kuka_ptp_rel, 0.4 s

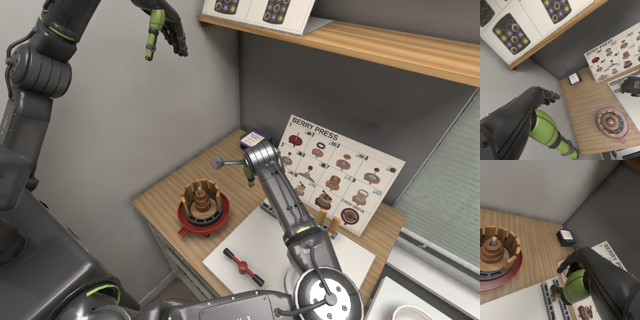R joints 99 50 -89 104 85 -59 19, 524 -144 1095, 3 1 -100, 78 62 3, 14, tips 15 26 124, 15 67 126, 7 43 74, -10 40 66, -21 39 59. L joints 137 3 -86 30 96 -113 33, 500 92 1439, -22 -3 -97, -97 -9 23, 96, tips 15 12 123, 21 -106 124, 4 -106 125, -13 -107 122, -28 -104 102. Torso joints 459. Base. Camera 107 -417 1651, 58 43 -69, 58 -81 -2

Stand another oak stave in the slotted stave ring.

R: PTP_REL {A1 0.12, A2 6.62, A3 -1.93, A4 -3.54, A5 -4.32, A6 -1.35, A7 5.74}
R: GRIP(13.9)
L: PTP_REL {A1 0.20, A2 -0.73, A3 -0.15, A4 -1.68, A5 -0.18, A6 -0.16, A7 -1.00}
SET_torso({t1 -2.1})
